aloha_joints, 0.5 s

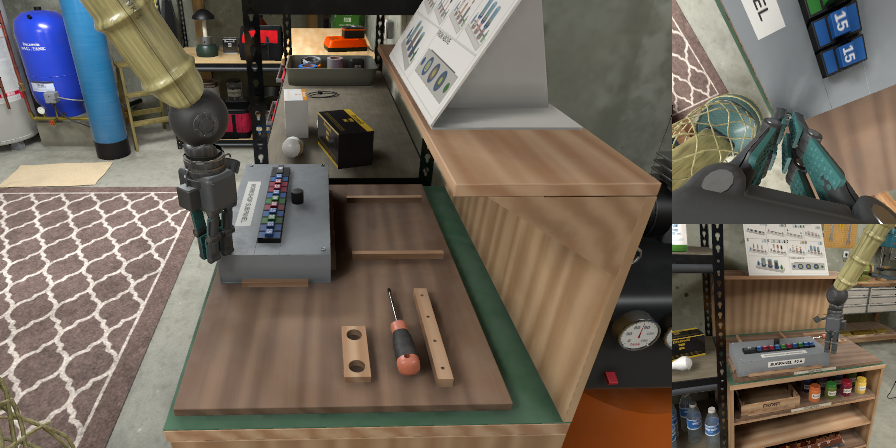R joints 151 -10 7 123 11 -27 156, 601 -114 96, 0 0 -100, 43 -90 0, 7. Torso joints 644. Camera 472 -843 558, 38 77 -50, 90 -44 1
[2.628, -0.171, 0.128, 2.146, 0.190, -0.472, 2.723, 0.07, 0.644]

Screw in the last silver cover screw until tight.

[2.624, -0.167, 0.128, 2.144, 0.180, -0.473, 2.708, 0.20, 0.644]
